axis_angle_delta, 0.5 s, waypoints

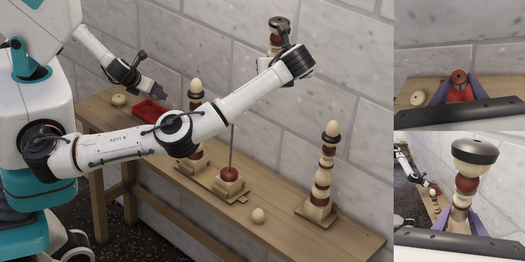R 644 -200 473, 24 76 -60, 95 -30 0, 48. L 523 357 113, 63 36 -69, 50 -86 0, 52. Base. Camera -67 -1340 1256, 33 74 -59, 92 -39 2

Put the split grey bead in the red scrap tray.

right position: 0.0 0.0 0.0; gripper: 3.8
left position: -0.8 1.9 -4.3; rotation: 0.12 0.18 0.98 2.2; gripper: 4.1
base: 0.0 0.0 0.0
